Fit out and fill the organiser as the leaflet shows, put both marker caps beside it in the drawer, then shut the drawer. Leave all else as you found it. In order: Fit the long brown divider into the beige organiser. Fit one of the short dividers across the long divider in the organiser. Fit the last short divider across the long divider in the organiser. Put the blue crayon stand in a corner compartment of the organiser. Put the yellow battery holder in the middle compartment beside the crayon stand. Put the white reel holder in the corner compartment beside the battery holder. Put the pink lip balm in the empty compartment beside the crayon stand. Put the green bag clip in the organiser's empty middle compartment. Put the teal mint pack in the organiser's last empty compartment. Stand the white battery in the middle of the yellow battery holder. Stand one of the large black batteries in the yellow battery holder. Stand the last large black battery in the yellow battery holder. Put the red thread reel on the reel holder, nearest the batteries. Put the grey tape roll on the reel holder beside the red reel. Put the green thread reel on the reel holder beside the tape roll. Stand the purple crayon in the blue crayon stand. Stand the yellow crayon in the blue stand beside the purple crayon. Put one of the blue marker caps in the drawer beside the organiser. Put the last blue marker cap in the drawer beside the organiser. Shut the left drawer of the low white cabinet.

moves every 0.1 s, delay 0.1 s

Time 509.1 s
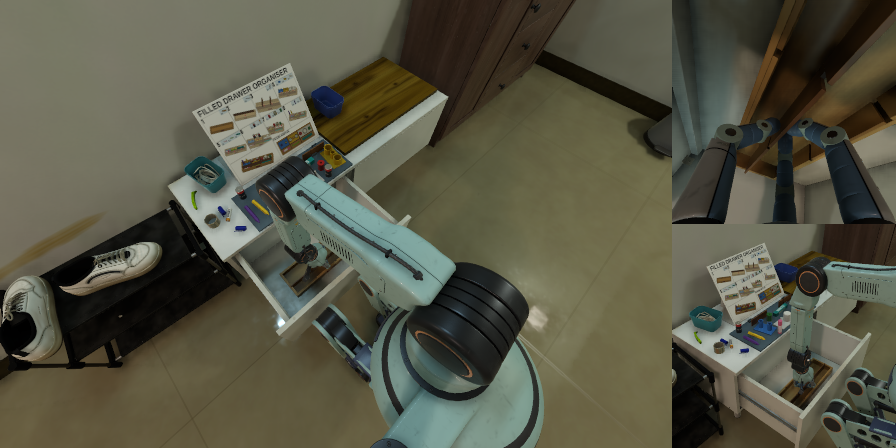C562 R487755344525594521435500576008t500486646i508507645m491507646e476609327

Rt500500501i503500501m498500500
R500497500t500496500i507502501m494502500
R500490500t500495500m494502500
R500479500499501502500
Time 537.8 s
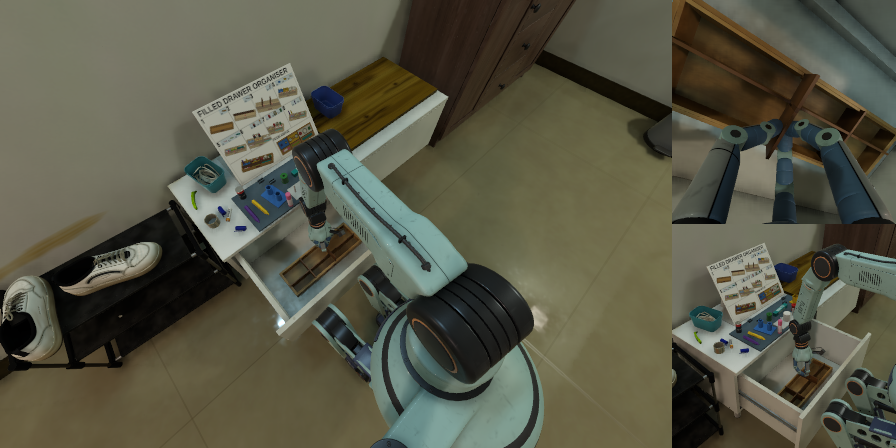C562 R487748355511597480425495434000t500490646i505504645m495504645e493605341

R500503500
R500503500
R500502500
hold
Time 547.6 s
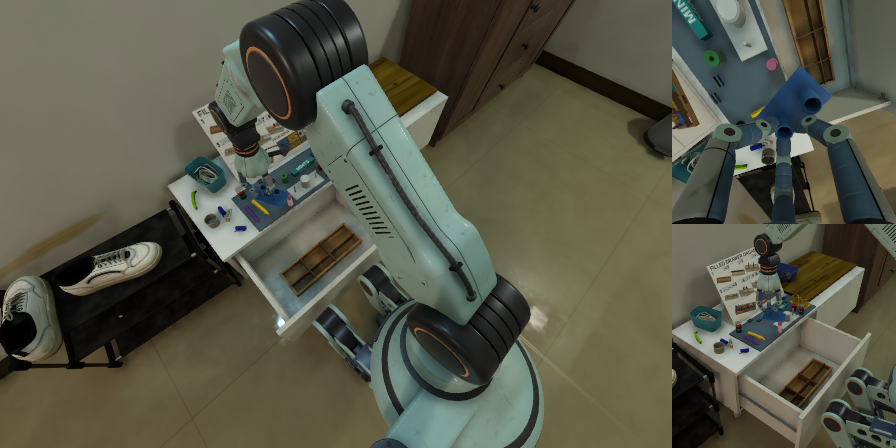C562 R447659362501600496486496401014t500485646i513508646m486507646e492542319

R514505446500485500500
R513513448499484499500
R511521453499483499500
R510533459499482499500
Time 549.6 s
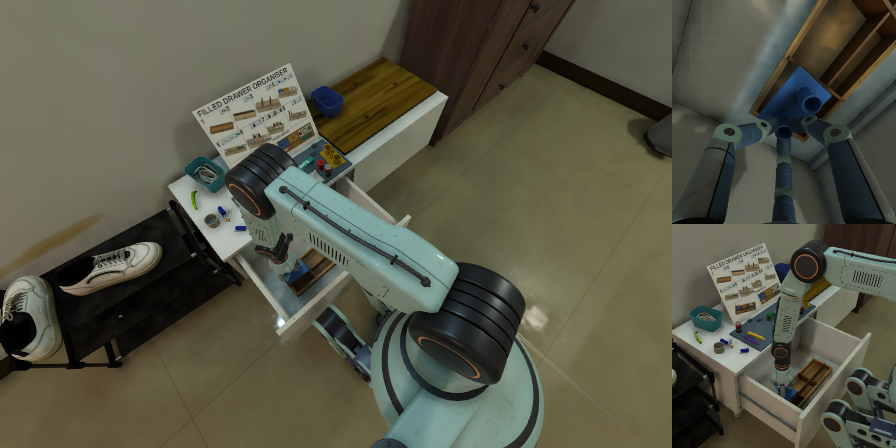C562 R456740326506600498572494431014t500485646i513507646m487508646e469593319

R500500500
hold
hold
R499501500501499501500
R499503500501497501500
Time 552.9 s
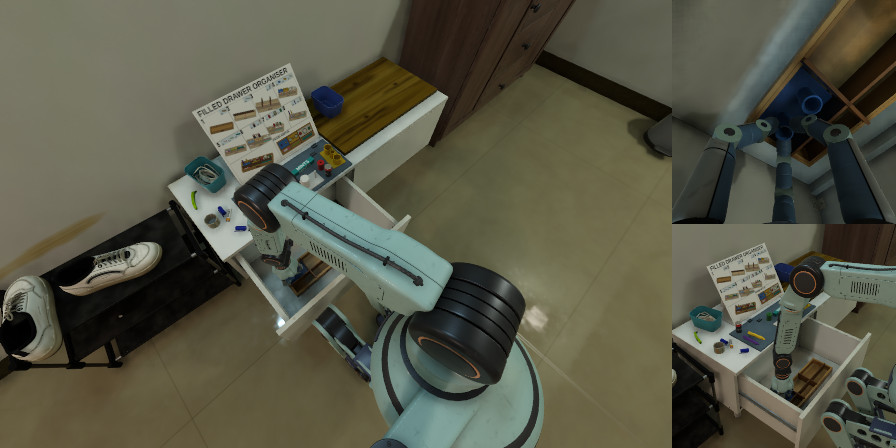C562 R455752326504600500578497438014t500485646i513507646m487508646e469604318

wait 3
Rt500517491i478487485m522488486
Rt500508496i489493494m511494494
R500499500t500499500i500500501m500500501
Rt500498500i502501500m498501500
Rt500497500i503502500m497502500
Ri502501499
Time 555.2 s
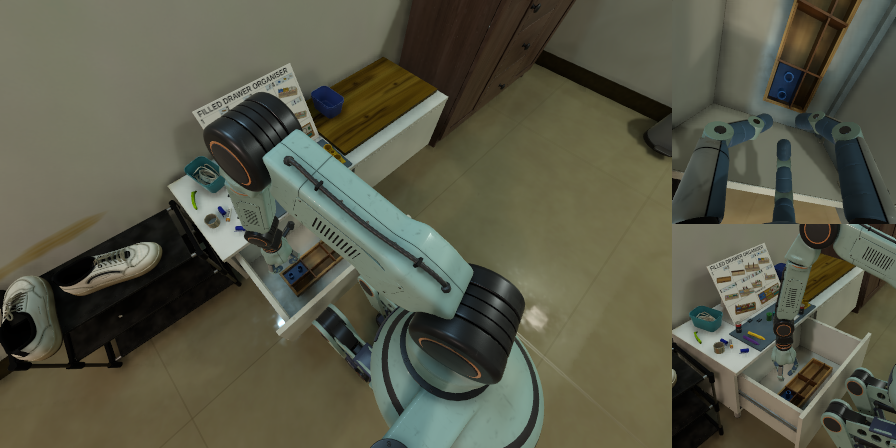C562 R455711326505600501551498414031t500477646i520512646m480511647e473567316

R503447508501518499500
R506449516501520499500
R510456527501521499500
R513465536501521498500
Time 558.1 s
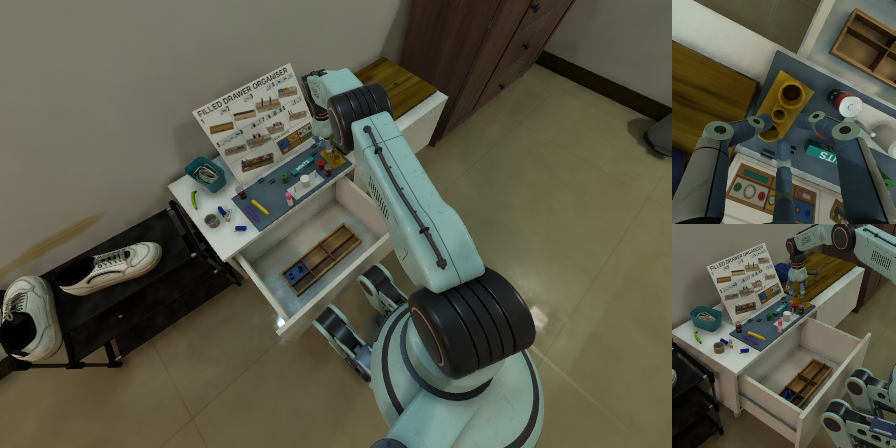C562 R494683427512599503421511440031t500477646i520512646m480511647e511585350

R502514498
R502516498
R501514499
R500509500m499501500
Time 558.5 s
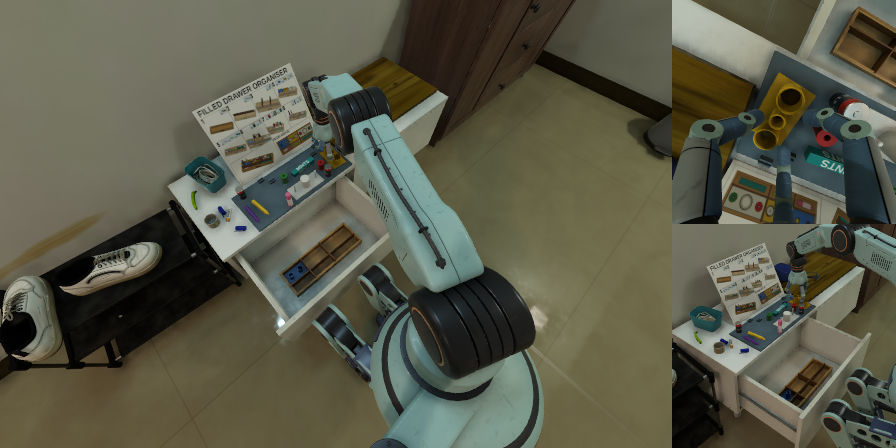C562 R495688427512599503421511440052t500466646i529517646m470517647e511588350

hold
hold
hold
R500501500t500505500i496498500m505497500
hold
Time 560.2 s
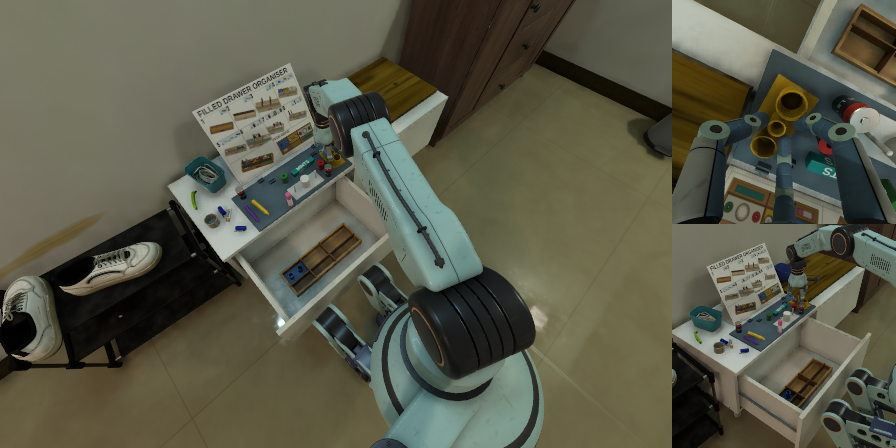C562 R495690427512599503421511440026t500472647i517510647m487508647e511590351

Ri495497500m504497500
Ri495497500m504498500
Ri495497500m504497500
Ri495497500m500500499
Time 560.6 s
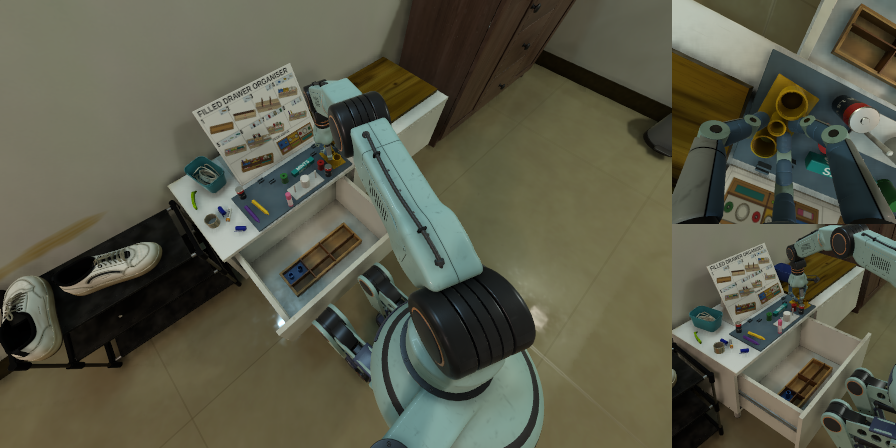C562 R495690427512599503421511440018t500472647i511507647m492505647e511590351

Ri495497500m499500500
Rt500504499i496497498m504498498
Rt500509497i492495494m510494495
Rt500513496i488492491m514492492
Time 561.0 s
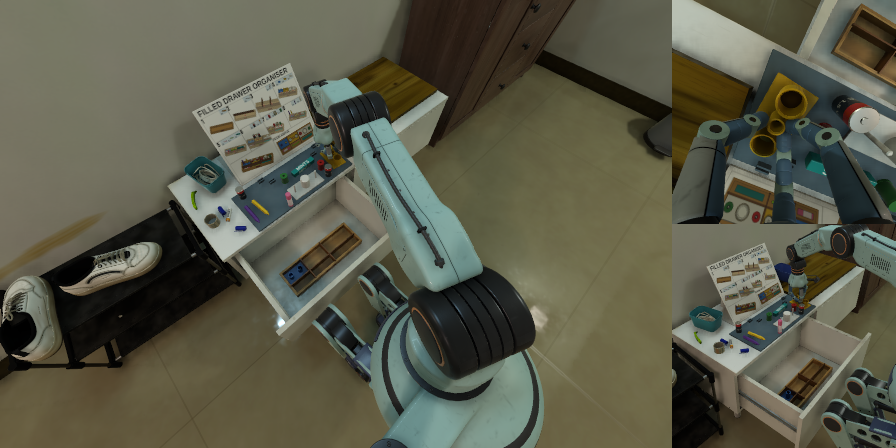C562 R495690427512599503421511440014t500472647i508505648m492504647e511590351

Rt500512495i487492491m514492491
Rt500511496i488492492m513492492
hold
hold
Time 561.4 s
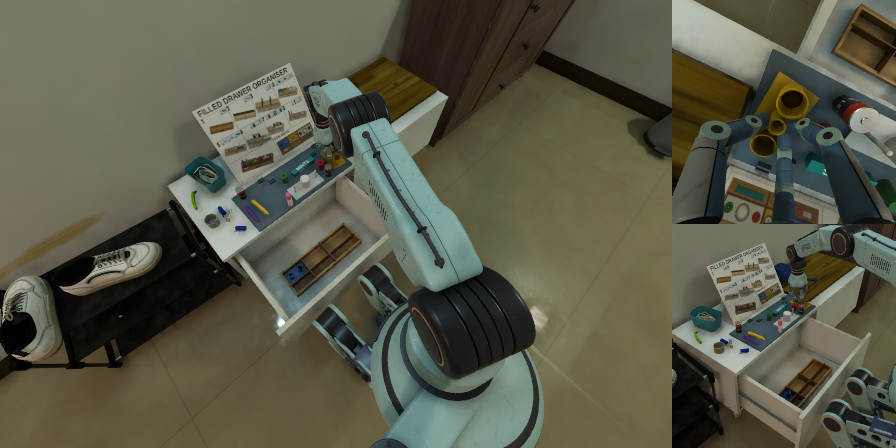C562 R495690427512599503421511440011t500474646i507505647m495504646e511590351

R500492500500501500500
R500482500500502500500
R500468500500505501500
R499459496500510501500
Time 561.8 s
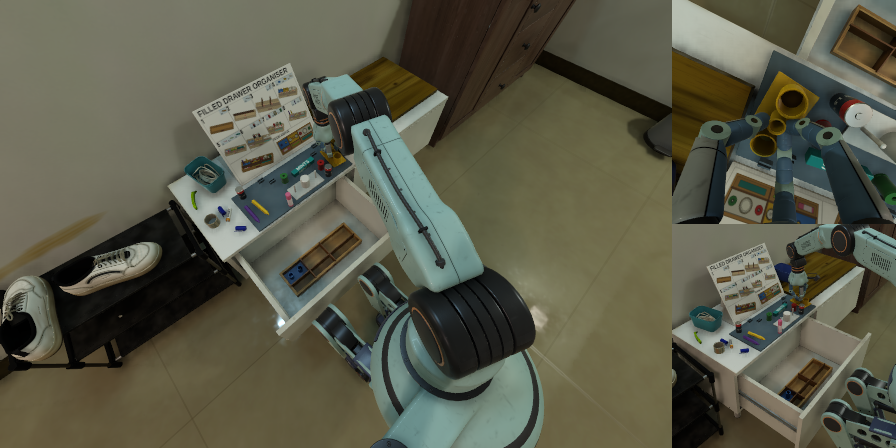C562 R494686427512599503420511441011t500474646i507505647m495503646e511587350

R495461480500514501500t500512495i488491491m513492491
R491472463500516501500
R489482453500516501500
R488490450499515500500t500513495i486490490m514491490
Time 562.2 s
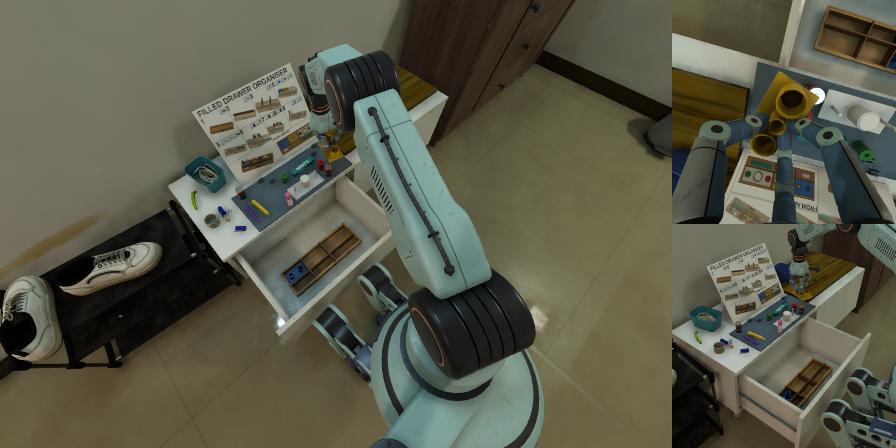C562 R492671418510599502410510458011t500474646i507504646m496503646e510567345

R488495449499515500500t500514494i484489488m516490488
R488497449499514501500t500515494i483489488m517489488
R488499448499514501500
R487501448499514500500i485489489m515489489
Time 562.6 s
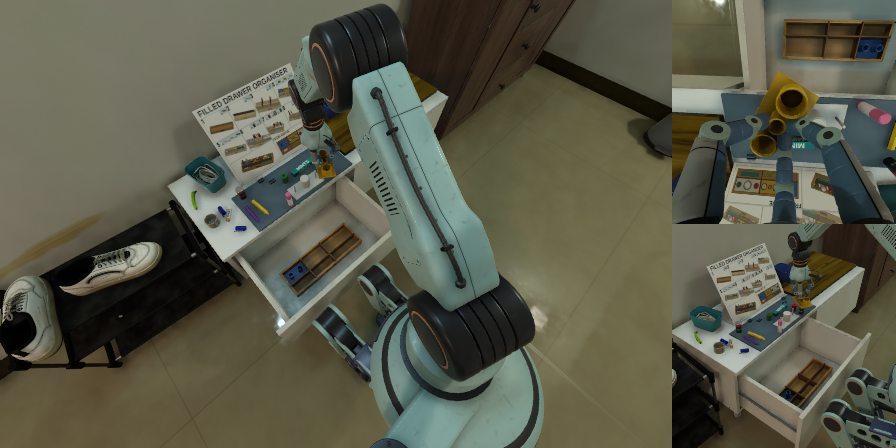C562 R487668396509600500403509479009t500474646i506504646m497503645e506550335

R487503449499514500500
R488505450499514500500
R489510451499515500500
R489516452499517500500t500516493i487489490m513489489
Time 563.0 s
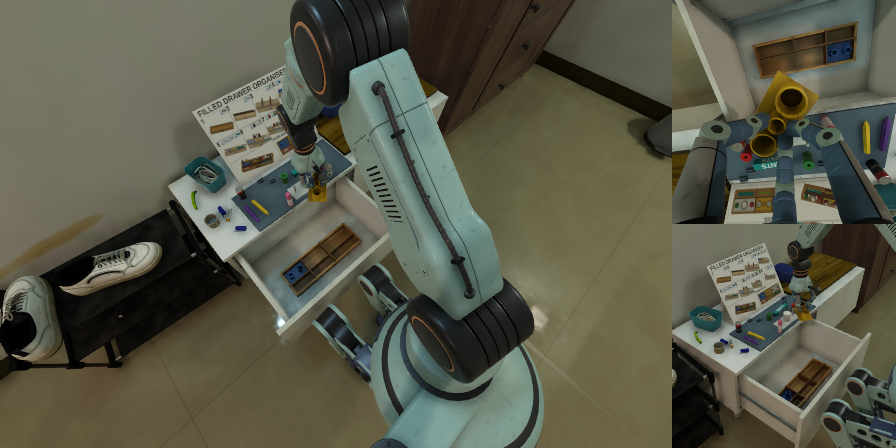C562 R482670374508600498400508501009t500474646i506504645m498503645e503541326

R490525456498518501500
R491532462498518501500
R493541471499518500500
R495546481499517500500
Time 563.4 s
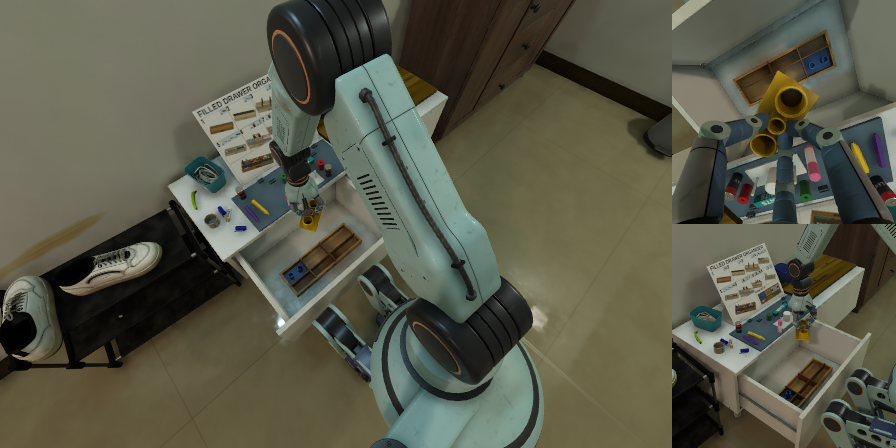C562 R477680354506600494404508527009t500474646i506504645m498503645e497542323

R498550490499515500500
R500552497499514500500i487488490m513488488
R500553500500513500500
R500552500500513500500
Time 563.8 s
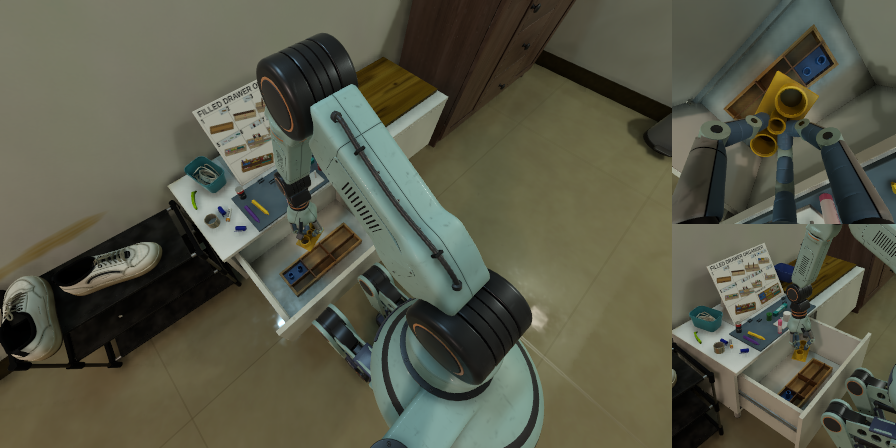C562 R476699349506599492412509546009t500474646i506504645m498503645e490558330

R500552500499513500500i488489490m512488489
R500552500500513500500
R500550500500513500500
R500547500500512500500
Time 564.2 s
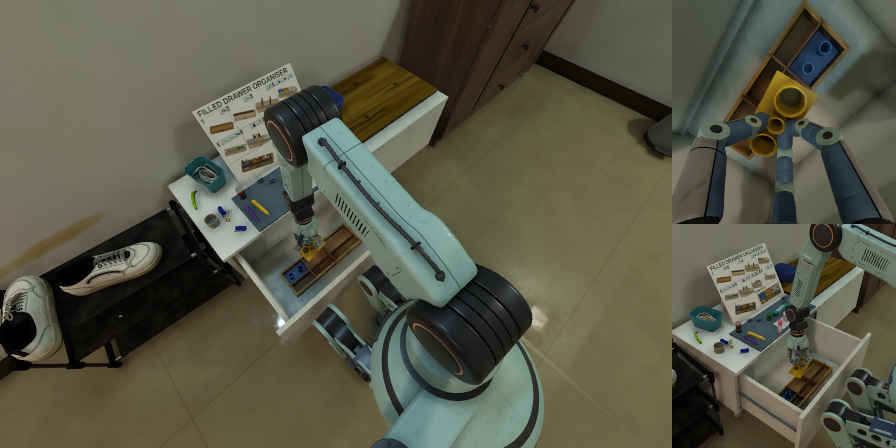C562 R476725349505599489425511565009t500473646i506504645m498502644e487580335

R500534500500507500500
R500523500i488488491m512487489
R500510501
R500503500t500515495i492490494m509489492
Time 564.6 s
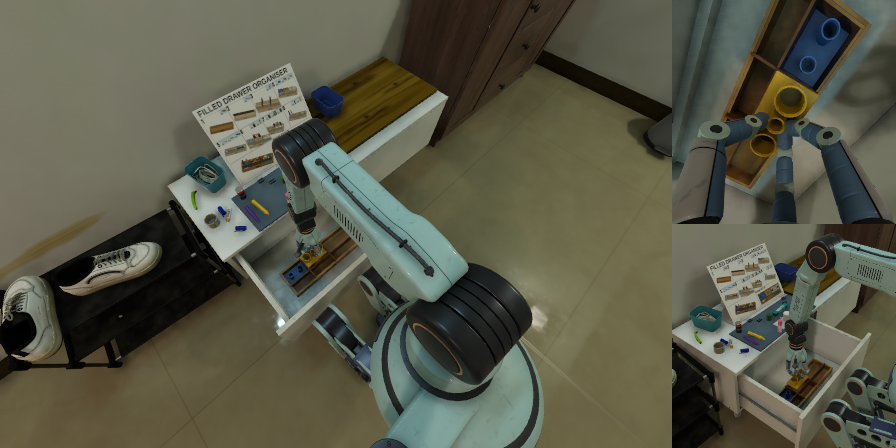C562 R476741349504599488433512573009t500473646i506503645m498502644e486595337

R500500500t500512495i495492496m506491494
hold
Rt500515494
hold
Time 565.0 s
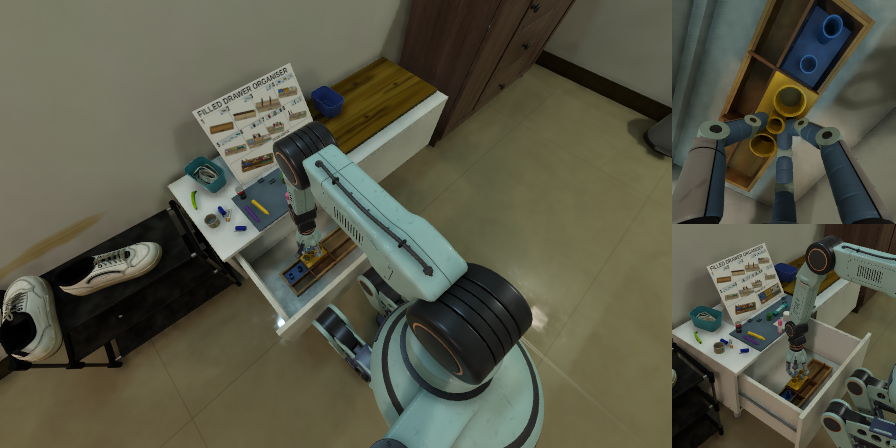C562 R476742349504599488433511573009t500472647i506503646m498502644e486596337

hold
R500500500500501500500
R501502501
R501503502499501500500
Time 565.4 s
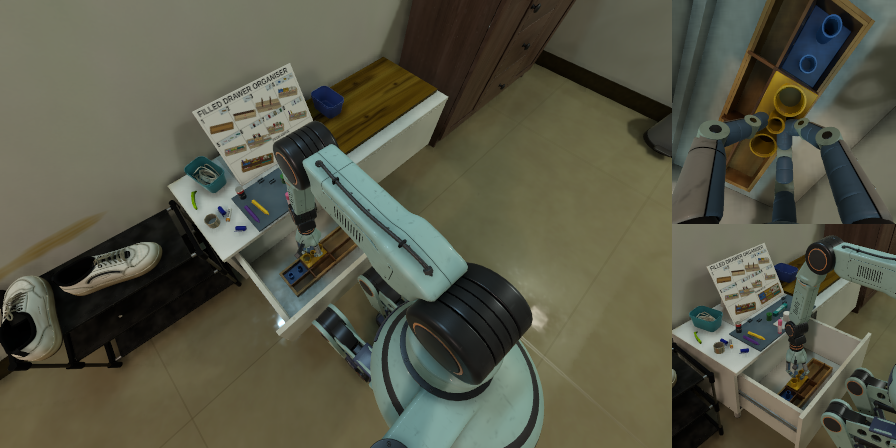C562 R476742349504599488433511574009t500473646i507503646m498502644e486596337

R501503502i495492496m505490494
R501503502499501500500
R501504502499501501500
R501504501499501501500
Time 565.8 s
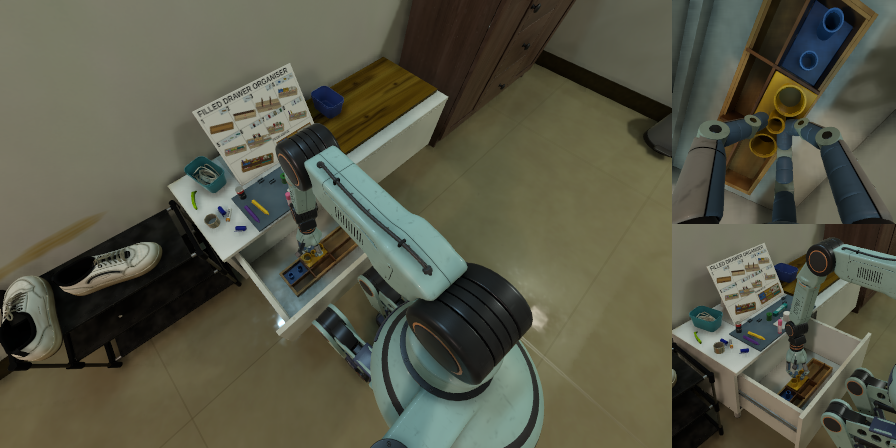C562 R476744350503599487434512574009t500473646i507503646m498502644e487598337

R501505500
R501505499
R501505499
R501505499
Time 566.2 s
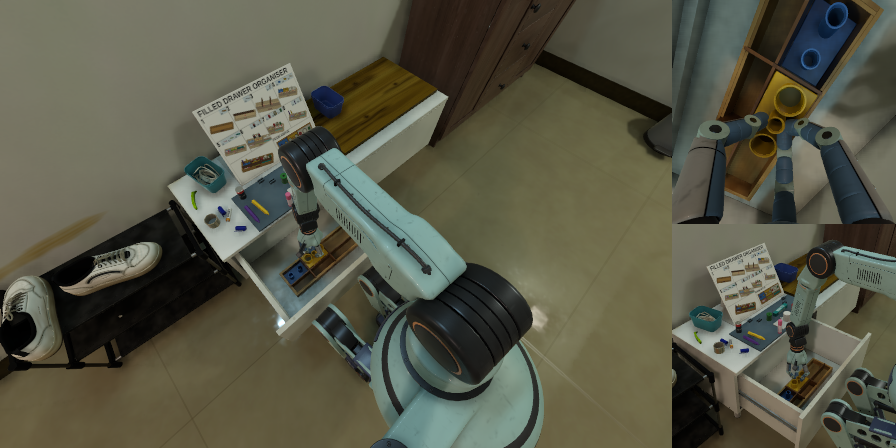C562 R477746350503599486435512575009t500473646i507503646m498502644e488600338

R500504499
R500504500
R500505500
R500506500
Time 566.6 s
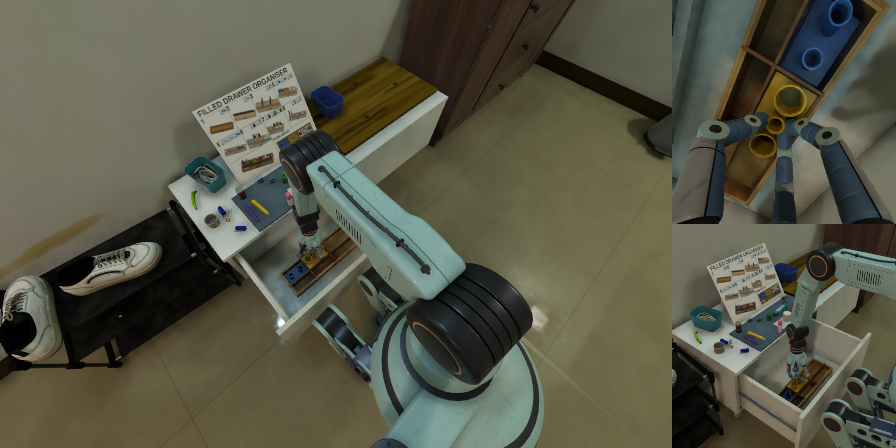C562 R477748350502599486435512575009t500473646i507503646m498502644e488602338

R500505500
R500505500
R500506500
R500506500
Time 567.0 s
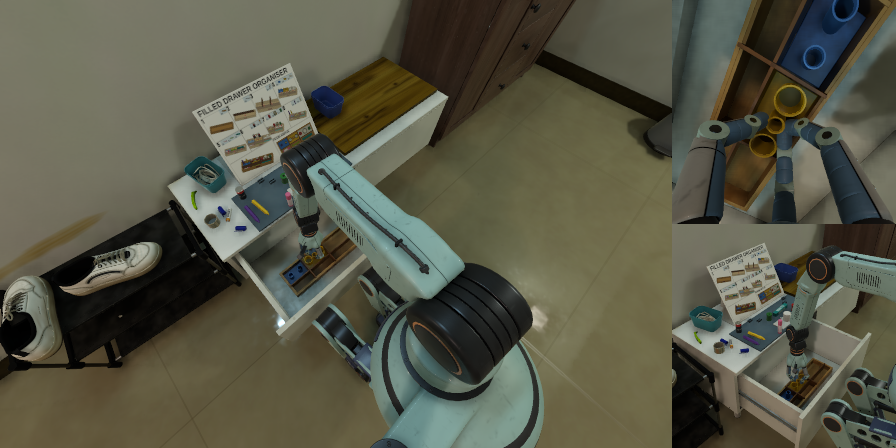C562 R477750350502599486435512575009t500473646i507503646m498502644e488604338

R500505500
R500505500
R500505500t500516494m504490495
R500504500
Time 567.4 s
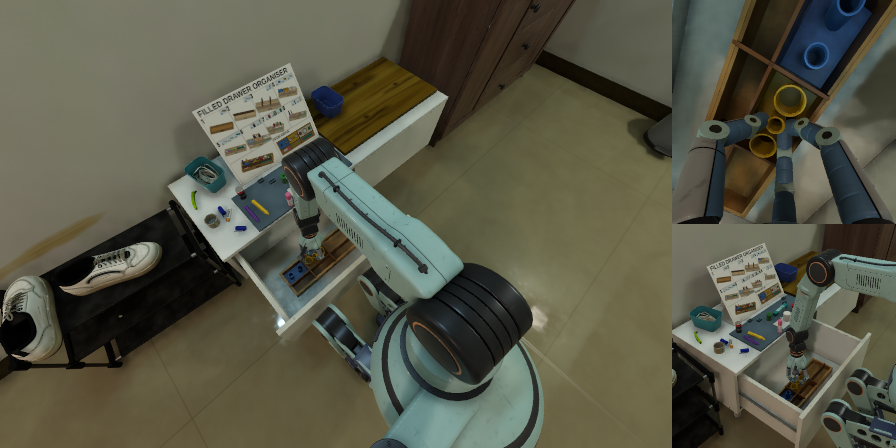C562 R477753350502599486435512575009t500473646i507503646m498502644e488607338

hold
hold
hold
Rt500493500i504502500m494503502
Rt500492500m495503501
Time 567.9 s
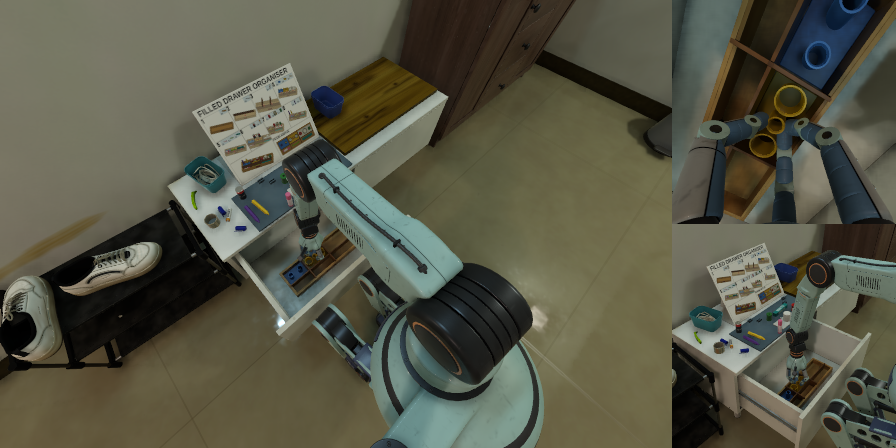C562 R477754350502599486435512575010t500473646i507503646m497502645e488608337

Rt500492500i504502500m495503501
Rt500497500i504503500m494504502
Rt500502500
Rt500505500i501501501m497502501
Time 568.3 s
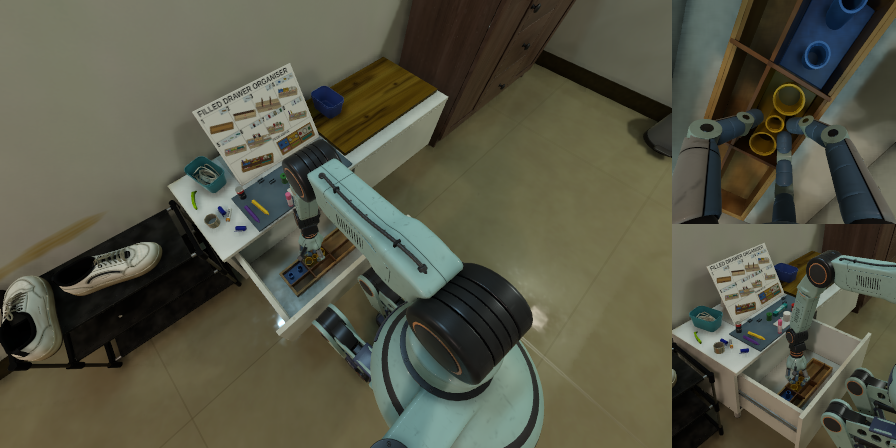C562 R477753350502599486435512575024t500465646i511506646m490506647e488608337

Rm499500500
Rt500501500
hold
hold
R500492500
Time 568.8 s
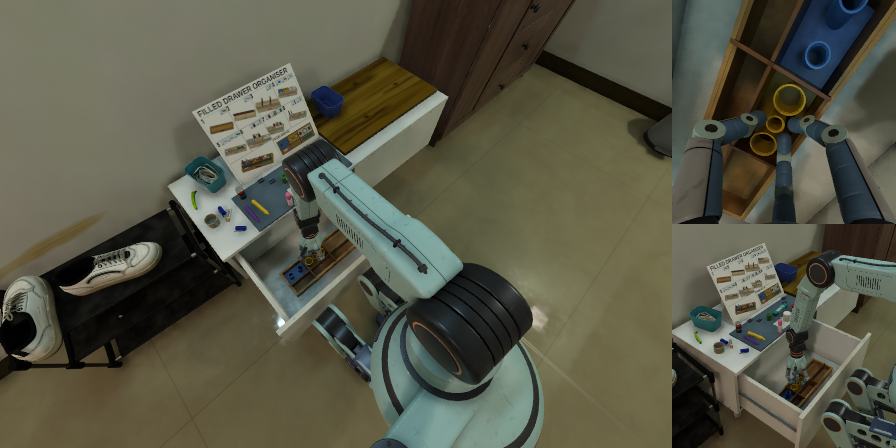C562 R477753350502599486435512575023t500469646i512507647m489507647e488608337

R501481499500499500500
R504466496501496501500
R506455494501493501500
R505449494500490502500
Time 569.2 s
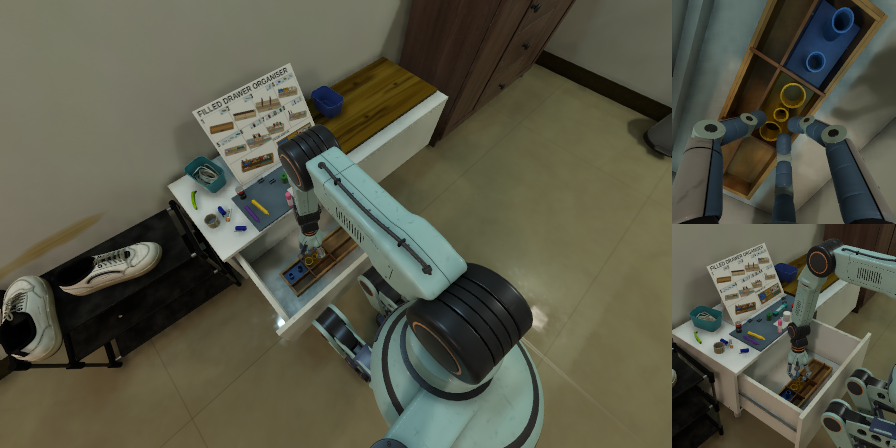C562 R478742349502599488432510572023t500469646i512507647m489507647e488599338

R504447495500489502500
R503446497501489502500
R501445499501489502500
R501446500500489501500
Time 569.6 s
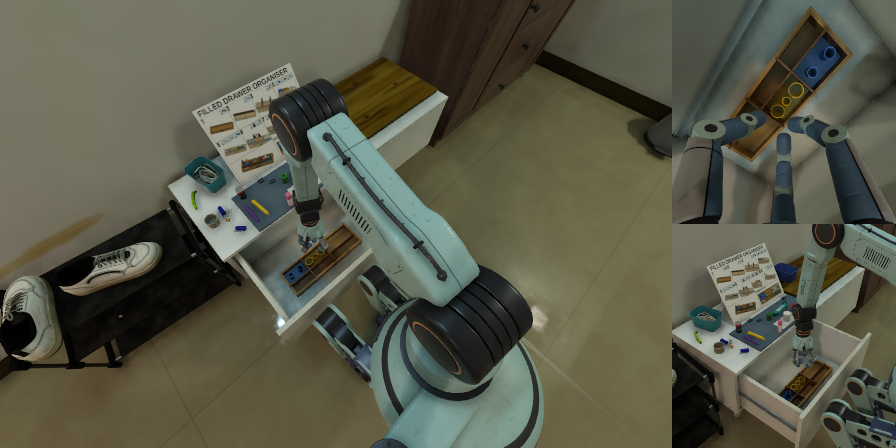C562 R479719347500599490421506560023t500469646i512507647m489506647e489575336

R500445501500489501500
R499447505501488502500
R499449512501487502500
R497452523501486502500
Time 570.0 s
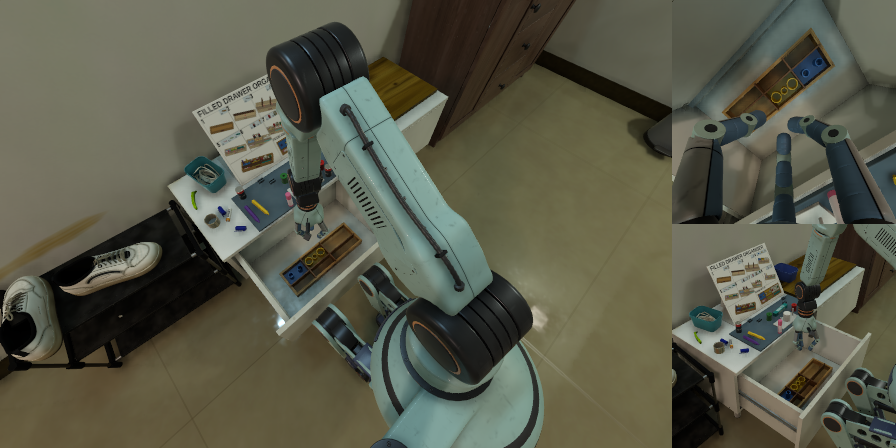C562 R479695348499600492411503545023t500469646i512507647m489506647e494553330

R496460533501486502500
R494472542502487502500
R493483549502488501500
R493492553501488501500
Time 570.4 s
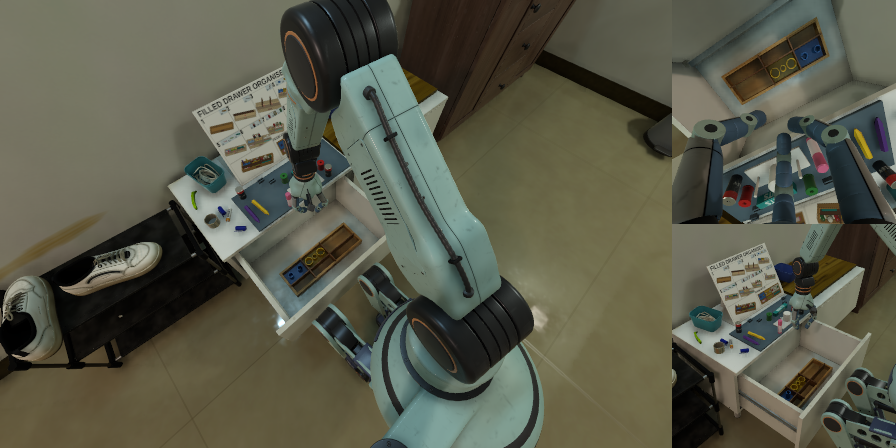C562 R477679364497600494403499526023t500469646i512507647m489506647e500543327

R493499554502489502500
R493502552502490502500
R493502547502491501500
R496504535502494501500
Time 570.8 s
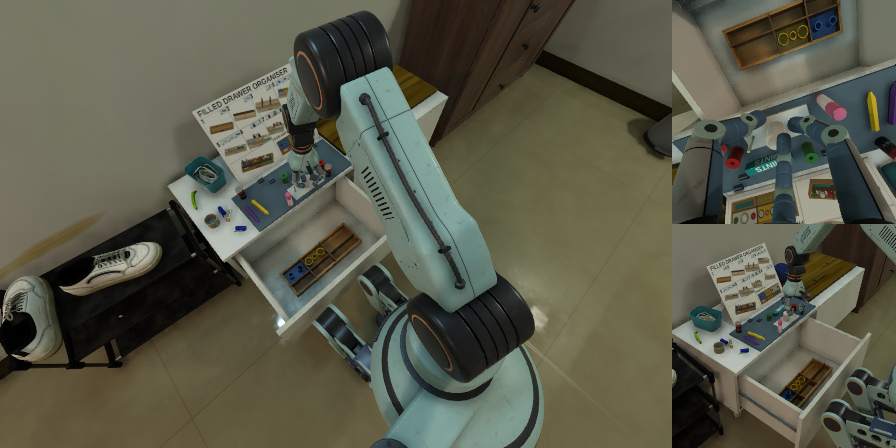C562 R474679387496600495401497510023t500469646i512507647m489506647e502552334

R497506521502496501500
R498504510
hold
hold
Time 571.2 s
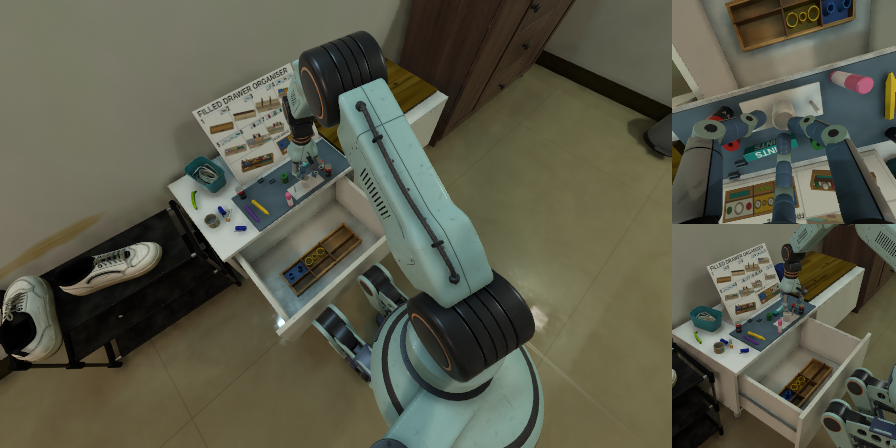C562 R473680395496600496400496505023t500469646i512507647m489506647e502560338

R500501500
hold
hold
hold
Ri515509500m484509500
